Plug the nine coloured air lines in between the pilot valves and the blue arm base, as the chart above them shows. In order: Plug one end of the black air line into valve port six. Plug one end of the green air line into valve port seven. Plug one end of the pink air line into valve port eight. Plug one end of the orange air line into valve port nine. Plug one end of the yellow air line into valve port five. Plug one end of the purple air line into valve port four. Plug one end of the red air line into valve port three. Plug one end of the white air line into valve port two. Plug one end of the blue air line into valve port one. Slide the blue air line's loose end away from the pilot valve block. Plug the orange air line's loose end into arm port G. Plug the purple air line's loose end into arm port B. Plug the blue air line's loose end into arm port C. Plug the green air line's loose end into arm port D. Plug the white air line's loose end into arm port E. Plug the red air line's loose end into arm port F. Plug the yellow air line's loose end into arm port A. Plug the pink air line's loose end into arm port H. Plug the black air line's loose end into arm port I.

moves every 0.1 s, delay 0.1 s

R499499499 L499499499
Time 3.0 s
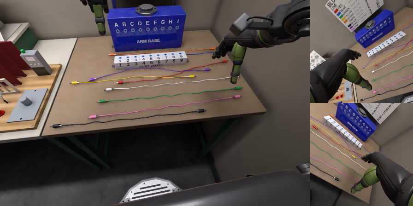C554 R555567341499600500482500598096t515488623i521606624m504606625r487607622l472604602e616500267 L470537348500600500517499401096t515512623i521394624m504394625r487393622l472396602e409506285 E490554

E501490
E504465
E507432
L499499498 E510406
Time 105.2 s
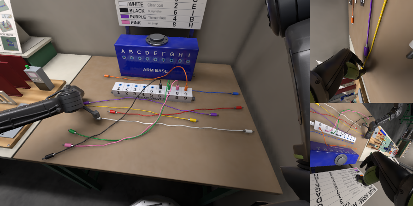C549 R521503390489560579431553450015t515526624i515568625m507543574r490540566l478540559e557509314 L404620362429570510486500401000t515463624i516441626m506456568r490460560l479461554e386563278 E492549

L501481498500500499500t503475489i505527487m500500497
L504475495500500497500t502483494i503519493
L509476488499500493500t502486496i502515495m500499498r499499499l500499499e493488493
L514481482498500489500m500499498e491488490
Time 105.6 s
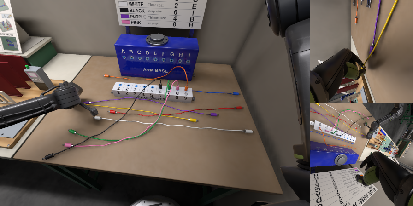C549 R521503390489560579431553450015t515526624i515568625m507543574r490540566l478540559e557509314 L405614361430571510486500401000t515463624i516441626m506456564r491459557l479460552e384560276 E492549

L520487480498500485500t502485495r499499499e492491490
L526490482498499482500t502482493i503518493r500498499
L533489491497499481500t502484494i503517494l500499499
L539489500497500481500t502486495i503516494
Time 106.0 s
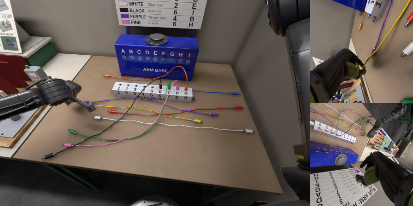C549 R521503390489560579431553450015t515526624i515568625m507543574r490540566l478540559e556508314 L413608353447584508486501401001t515464625i515441626m506455563r490458556l478459551e381556272 E492549

L544489506497500481500
L545489508497499481500t502485495
L544489508498499481500i502515495
L544489508498500481500e512501515
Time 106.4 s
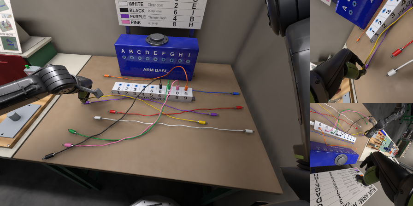C549 R521503390489560579431553450015t515526624i515568625m507543574r490540566l478540559e556508314 L432604355472596504487500401001t515464625i516441626m506455562r490457556l478458550e384556277 E492549

L543489508498500481500e513502515
L543489509498500481500e514504515
L543491508498500481500e514506514
L544491508498500481500e515507514
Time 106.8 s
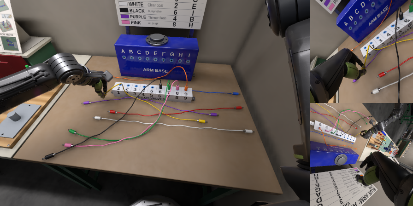C549 R521503390489560579431553450015t515526624i515568625m507543574r490540566l478540559e557509314 L451601359500600500487500401001t515464625i516441626m506455562r490457556l478458550e390558284 E492549

L544490508498500481500
L544490508498499481500
L543491508498499481500
L543491510498500481500t502483494i503517494
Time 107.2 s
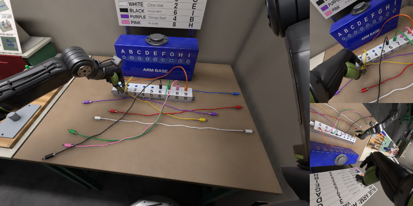C549 R521503390489560579431553450015t515526624i515568625m507543574r490540566l478540559e557509314 L471597362528596497488500401001t515464625i516441626m506455562r490457556l478458550e396561289 E492549

L540492515498500481500t502485495i503515495
L537493521498500481500t502483494i503517494
L532496527498500482500t502481493i503519493e527512514
L527499530499499484500t502478492i503522491e528510513
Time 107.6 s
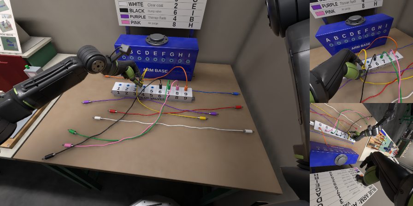C549 R521503390489560579431553450015t515526624i515568625m507543574r490540566l478540559e557509314 L489593369553584493488500401001t516464625i517441626m506455562r490457556l478458550e406567295 E492549

L518506524499499488500t503475490i504525489
L511511514500499492500t503473488i504527487
L504512506t504471487i506530486
L501509500500500499500t503478491i504522491
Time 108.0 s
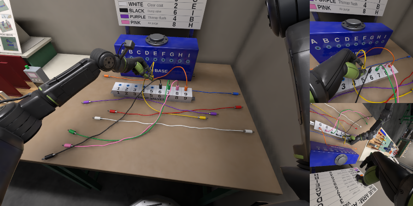C549 R521504390489560579431553450015t515526624i515568625m507543574r490540566l478540559e556509314 L498595379568573492488500401000t515464625i516441626m506455562r490457556l478458550e415572299 E492549

L499504499t502486495i503515495
hold
hold
Lt501485495
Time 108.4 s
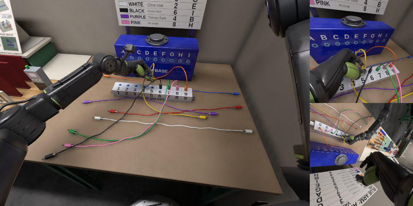C549 R521503390489560579431553450015t515526624i515568625m507543574r490540566l478540559e557509314 L499598380569572491488499401001t516464625i517441626m506455562r490457556l478458550e416573299 E492549

hold
L499499498
hold
L499500498
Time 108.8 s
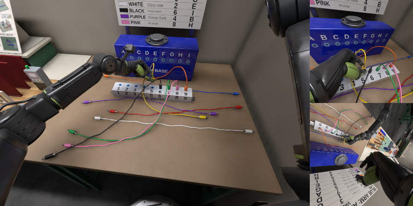C549 R521503390489560579431553450015t515526624i515568625m507543574r490540566l478540559e557509314 L498598380569572491488500401001t516464625i517441626m506455562r490457556l478458550e416573299 E492549

hold
hold
hold
L499502498
L499506498
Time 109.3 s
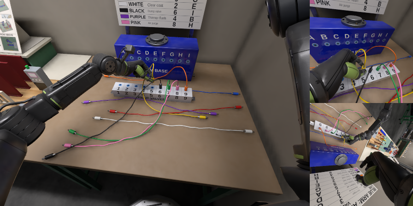C549 R521503390489560579431553450015t515526624i515568625m507543574r490540566l478540559e557509314 L498598380569572491488500401001t516464625i517441626m506455562r490457556l478458550e416573299 E492549

L499508498
L499506498
L499503499t502485495
hold
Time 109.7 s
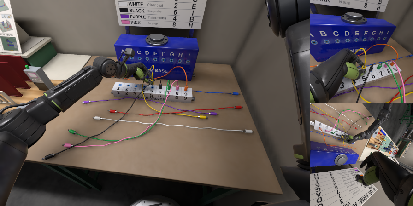C549 R521503390489560579431553450015t515526624i515568625m507543574r490540566l478540559e557509314 L498601379569572491488499401001t516464625i517441626m506455562r490457556l478458550e415575298 E492549

hold
L500499498
hold
hold
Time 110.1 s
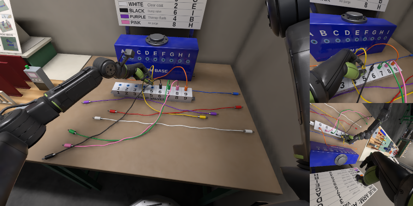C549 R521503390489560579431553450015t515526624i515568625m507543574r490540566l478540559e557509314 L498602379569572491488500401001t516464625i517441626m506455562r490457556l478458550e415575298 E492549

hold
L500500499
L501501500
L501501499
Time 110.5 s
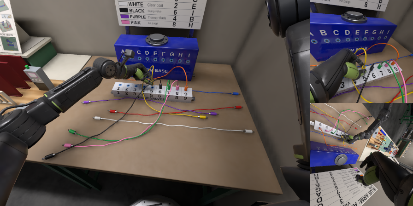C549 R521503390489560579431553450015t515526624i515568625m507543574r490540566l478540559e557509314 L498602379569572492488500401001t516464625i517441626m506455562r490457556l478458550e415575298 E492549

L500501499
L499502499t503485495
L500503499
L500504498
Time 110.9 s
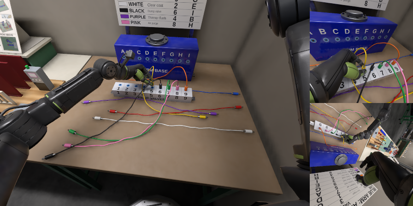C549 R521503390489560579431553450015t515526624i515568625m507543574r490540566l478540559e557509314 L498603379569572491488500401001t516464625i517441626m506455562r490457556l478458550e416576298 E492549

L500505498
hold
Lt502482494i502518493
L500502498t502479492i502521491
